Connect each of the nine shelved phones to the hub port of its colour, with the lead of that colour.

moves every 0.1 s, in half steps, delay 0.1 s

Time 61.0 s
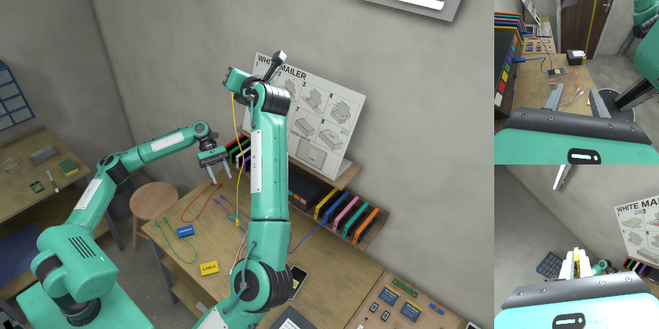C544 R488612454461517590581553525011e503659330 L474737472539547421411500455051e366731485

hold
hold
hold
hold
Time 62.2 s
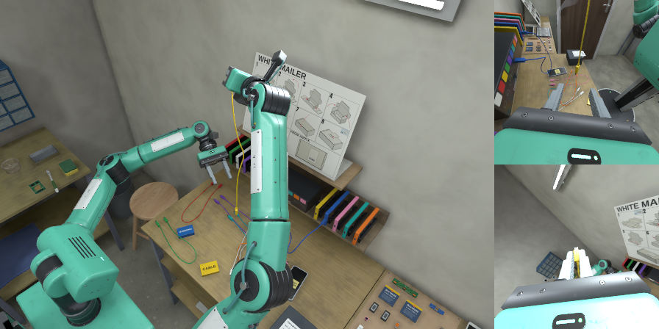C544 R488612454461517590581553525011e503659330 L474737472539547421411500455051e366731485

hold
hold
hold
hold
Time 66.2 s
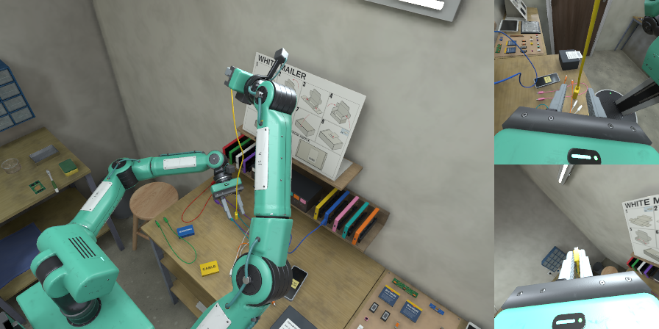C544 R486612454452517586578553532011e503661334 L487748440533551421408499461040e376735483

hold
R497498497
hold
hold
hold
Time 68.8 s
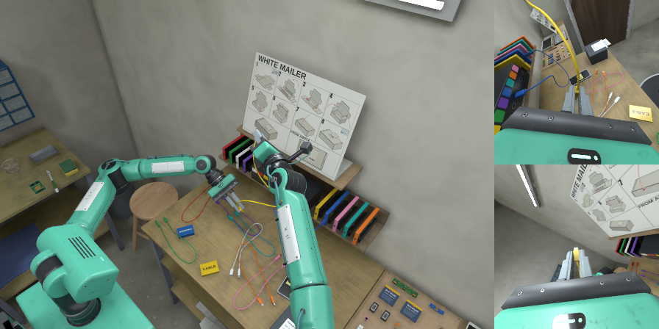C544 R506659443470503595560579516011e528679301 L492750449564550442424551460008e365738485

R537594478498514521500 L507500516518494472500
R539594477499514520500 L505500517518492472500
R539596477499514520500 L507498516518494472500
R539596477498514521500 L508498517518494472500
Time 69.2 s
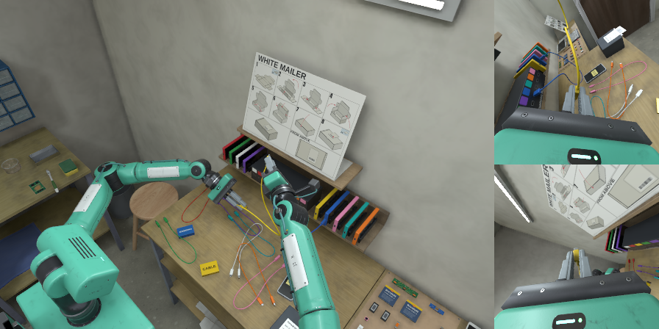C544 R515681439480500598548587510011e533689293 L494751453577543452439571466008e360742485

R539596477498514521500 L508500517518494472500
R536596477501514521500 L505500517518494472500
R539596477501514521500 L504498516518494472500
R539596477498514521500 L505498517518494472500
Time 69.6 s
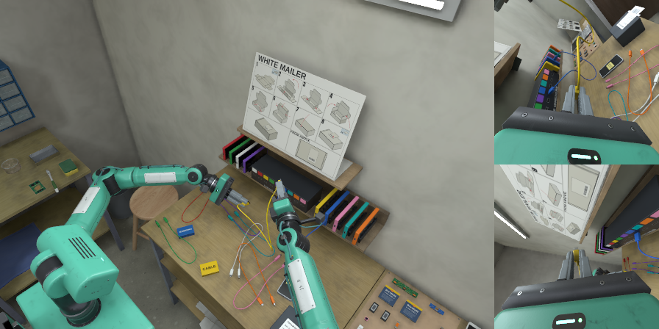C544 R523703434491498600533594505011e538702287 L496751457586531461457587474008e356748485

R537594478498514521500 L507498516518494472500
R536596477501514521500 L505498514518494472500
R539596477501514521500e510576485 L504498516516494474500
R540594478499512520500 L507496516516494474500
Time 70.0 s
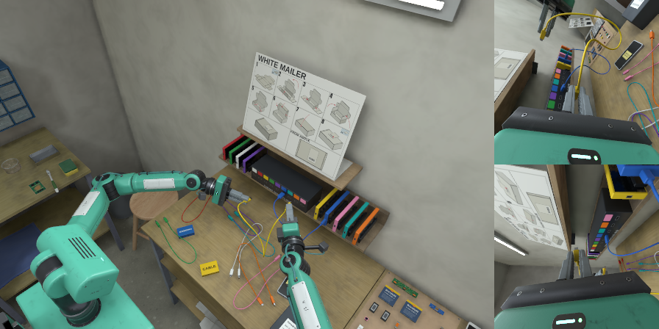C544 R533725429503498600517598501011e541718282 L497751461593517468477596486008e354756483

R539588483501512518500 L508496517518494475500
R537572493501512516500 L514498523513494479500
R537550507500508511500 L519498529509496483500
R538528522498504507500 L526498533506498492500
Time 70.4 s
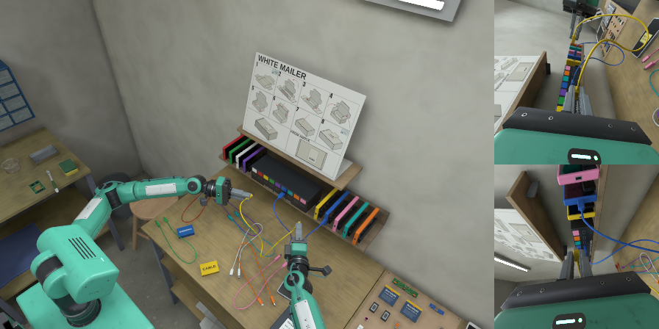C544 R542744426512499599503600501011e542733280 L500751465596504474496600497008e355767480

R536512532 L532498536503498497500e543518490
R532502533 L532496533e543510493
R527498529 L527496529e540508493
R518496522 L518494522e530506494
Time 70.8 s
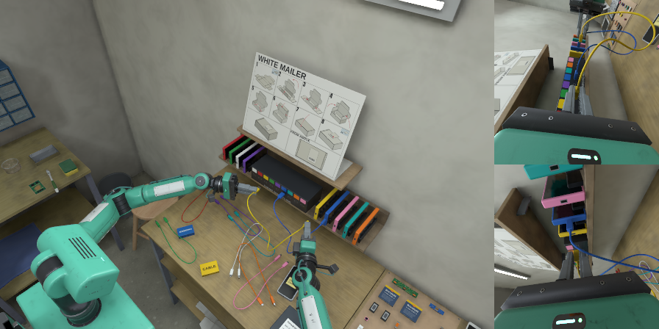C544 R550749432514500599500600500011e543737286 L507751473597501475499600500008e363772478

R510494513 L510496513e520504495
R503496506 L503498506e513504496
L500496500e509502497
Le506504497
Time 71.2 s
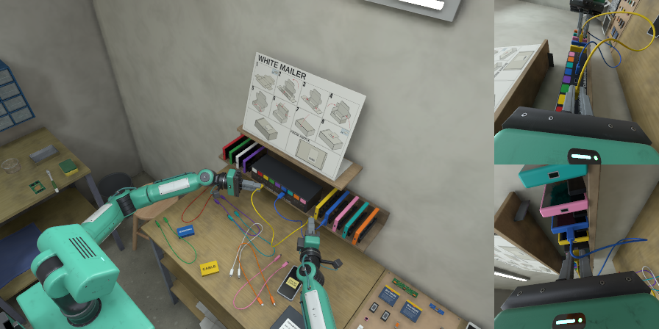C544 R554749436514500599500600500011e544738289 L510751477597501475499600500008e367773477

Le504502499
hold
hold
L497498500
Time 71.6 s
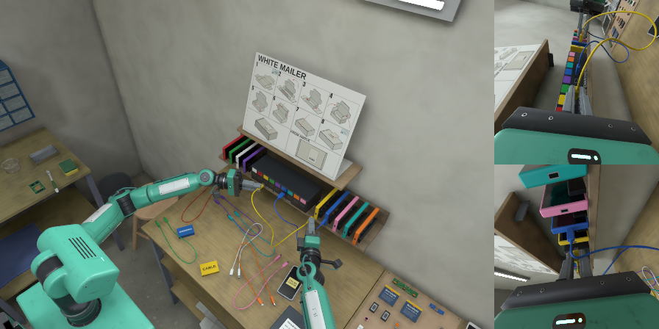C544 R554749436514500599500600500011e544738289 L510751477597501475499600500008e367773477

R497498500
hold
hold
R497496500
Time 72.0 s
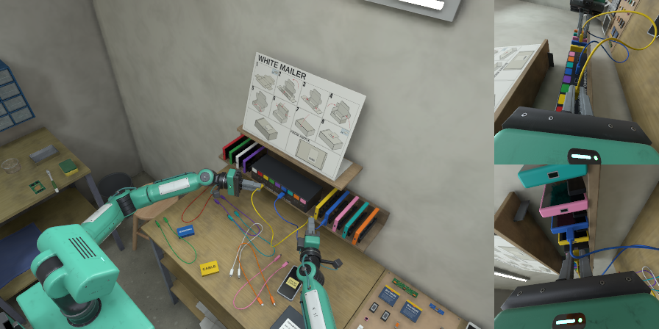C544 R553749436514500599500600500011e544738289 L510751477597501475499600500008e367773477

hold
hold
hold
L501498507
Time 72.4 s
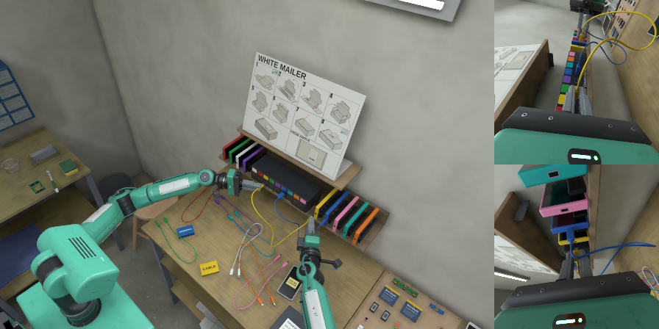C544 R553749436514500599500600500011e544738289 L510751477597501475499600500008e367773477

L505498514
L508498514
L508498509
L504496502
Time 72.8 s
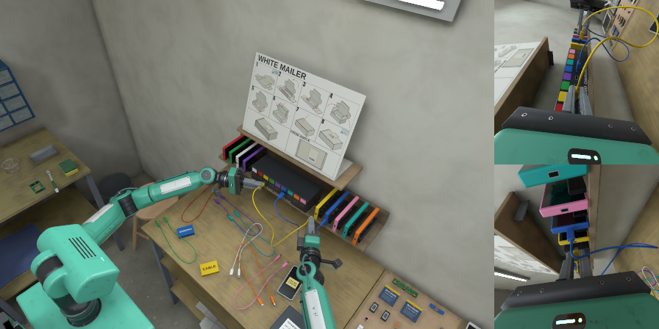C544 R553749436514500599500600500011e544738289 L511751479597501475499600500008e369773476

L506498500
L506498497
L506498495
L506498495
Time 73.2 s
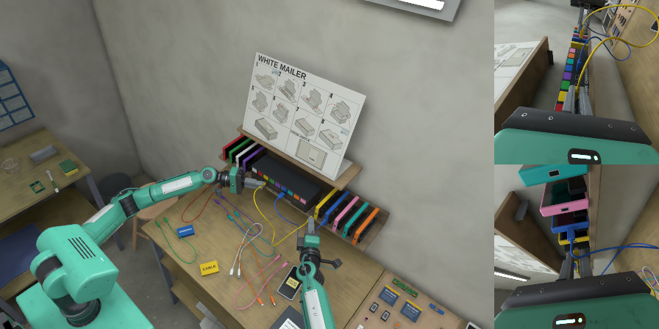C544 R553748436514500599500600500011e544738290 L512751480597501475499600500008e370773476

hold
hold
L506498500
L507498507
L512498513
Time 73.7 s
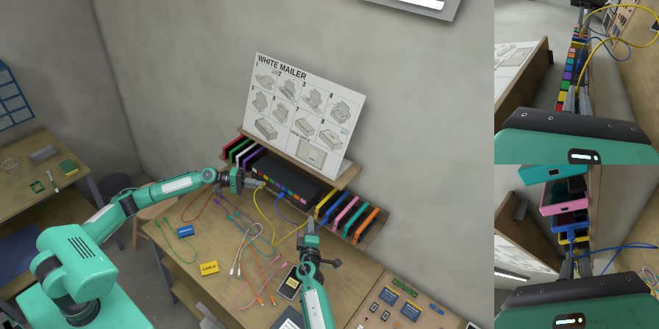C544 R553748436514500599500600500011e544738290 L512751480597501475499600500008e371773476

L516498517
L515498516e520496498
Le511494500
L510498507
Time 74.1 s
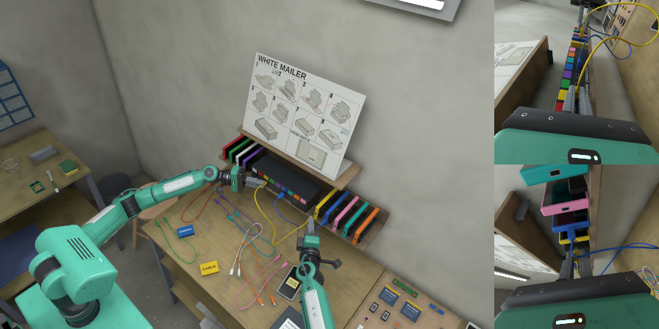C544 R553748436514500599500600500011e544738290 L513751481596501473499600500008e373774475

L507498507
L505498506
hold
hold
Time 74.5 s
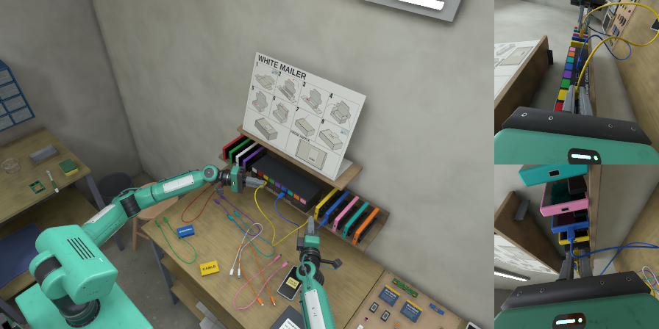C544 R553748436514500599500600500011e544738290 L513751481596501474499600500008e372773476

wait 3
R510498505
R521498510
R519498512
R511498509
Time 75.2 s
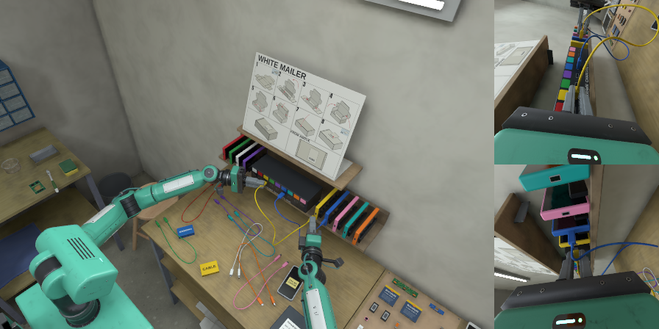C544 R555748437514500599500600500011e544739291 L513751481597501474499600500008e372773476

R503498506
R497498506
R496498507
R494498508
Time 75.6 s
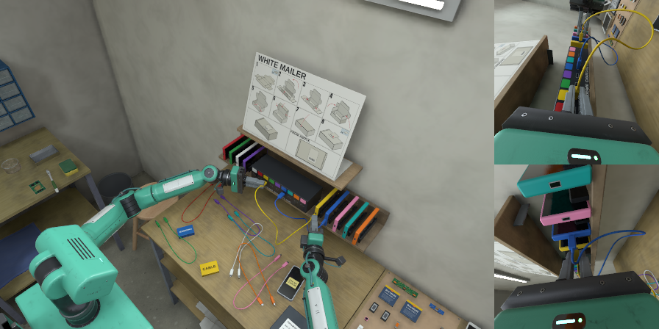C544 R557748438514500599500600500011e544740292 L513751481597501474499600500008e372773476

R493498510
hold
hold
R500498508
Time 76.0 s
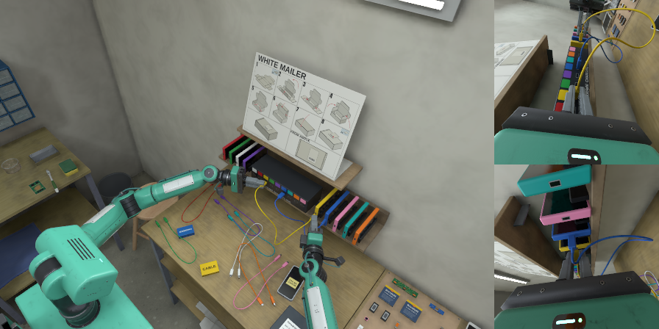C544 R556748438515500599500600500011e544739292 L513751481597501474499600500008e372773476

R507498507
R514498515
R519498520
R516500520
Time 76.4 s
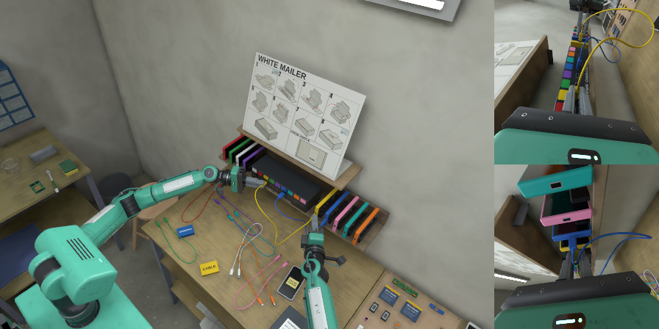C544 R557748439513500599500600500011e544741293 L513751481597501474499600500008e372773476

hold
R510500513
R508500509
hold
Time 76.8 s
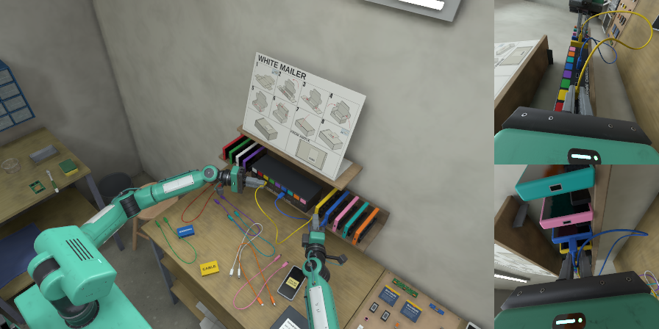C544 R558748440513500599500600500011e544741293 L513751481597501474499600500008e373773476

hold
hold
hold
hold
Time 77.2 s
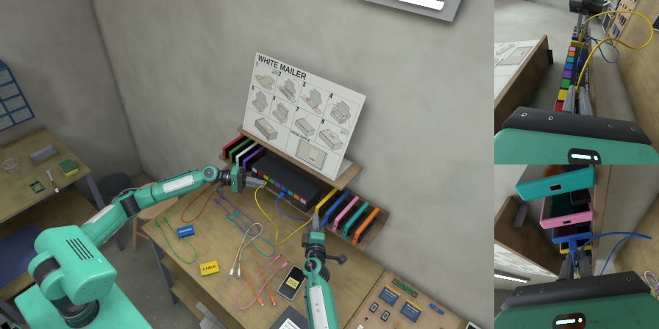C544 R558748440513500599500600500011e544741293 L513751481597501474499600500008e372773476

hold
hold
hold
hold
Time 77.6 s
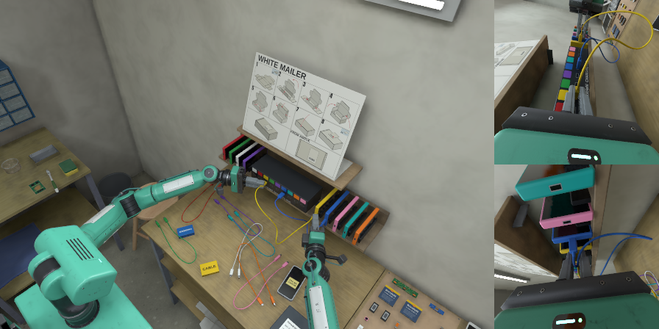C544 R558748440513500599500600500011e544741293 L513751481597501474499600500008e372773476

R501500501500500500500 L501500501500500500500
hold
hold
R500500503
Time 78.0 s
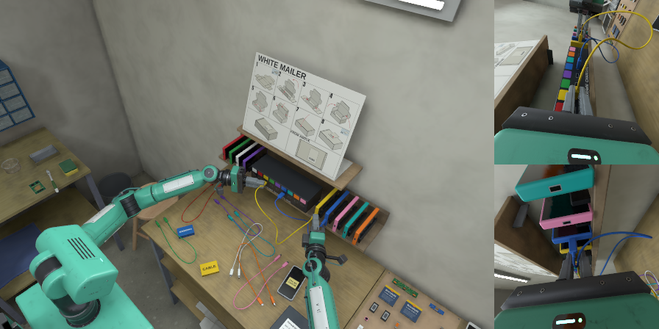C544 R558748439513500599500600500011e544742293 L513751481597501474499600500008e372773476

R499498499500500500500 L499498499
hold
hold
hold
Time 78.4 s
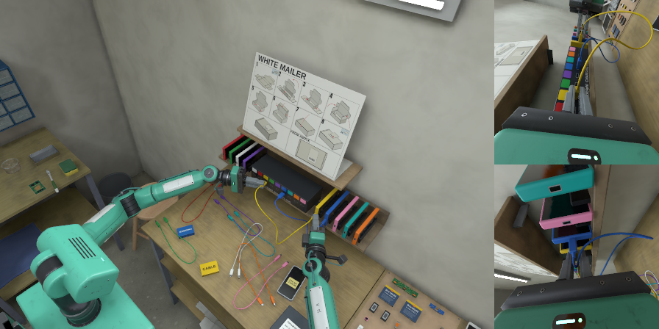C544 R558748439513500599500600500011e544742292 L513751481597501474499600500008e372773476

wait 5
R500498500500500500510 L499498499500500500510
R503500506500502500508 L503498503500500500508
R505500509 L504498504499500499500
R503498506499502499500 L503498503
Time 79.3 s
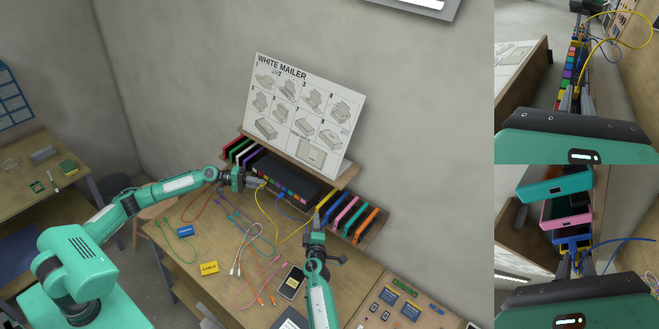C544 R558748440514500599499600500021e544741293 L514751481597501474499600500016e372773476

R497496500
R493496498500500500500 L496496496
R493498496 L493496496
R493498490 L492498497
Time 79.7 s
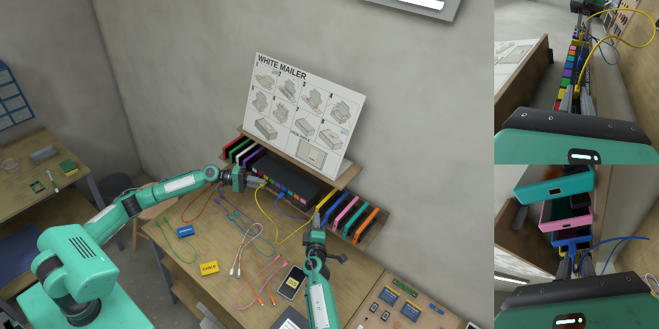C544 R559748441514500599500600500019e544740294 L514751481597500474500600500016e373773476

R493498484 L484498498
R491498473 L475498499
R487494463 L462496500
R480490450 L448490494
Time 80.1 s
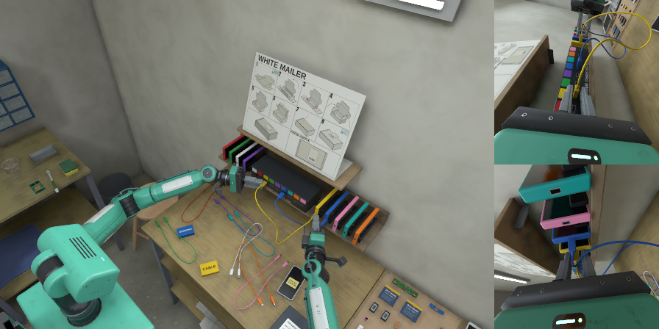C544 R558749437514500599500600500019e544740290 L511751481597500474499600500016e370774476

R472486438 L437486488
R462476431 L430480475
R458470432500498497500 L427476467503502503526e429474512
R458468444502494493500 L436482464505504509500e437460515
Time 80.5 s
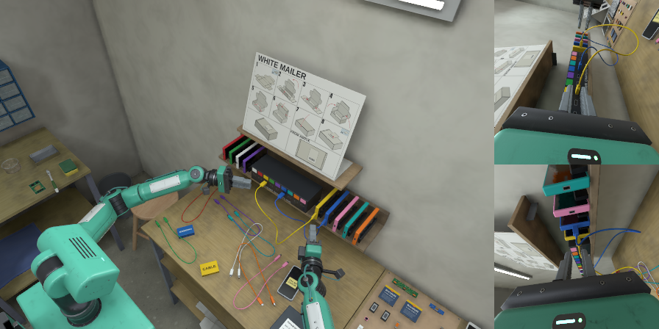C544 R552746424514500599500600500019e542736277 L498748479597500475500600500016e356773478

R463472458503488489500 L449494469505506514500e452458513
R472476479506484483500 L462512478508510523500
R482482495508482479500 L473524487511510526500
R490488504506482478500 L482526492509510524500
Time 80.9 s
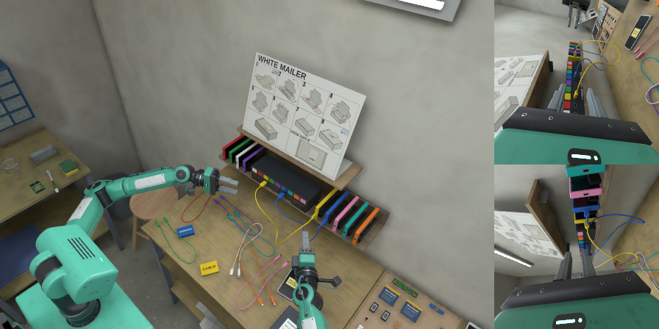C544 R544740415507497600508600503019e539738267 L486747472595512471488599505042e344763481

R493490504505484479500 L486522494509510521500
R493490504505486482500 L486522494509508521500
R490488507508482479500 L482526492512510527500
R491486508509478475500 L479532492513512531500
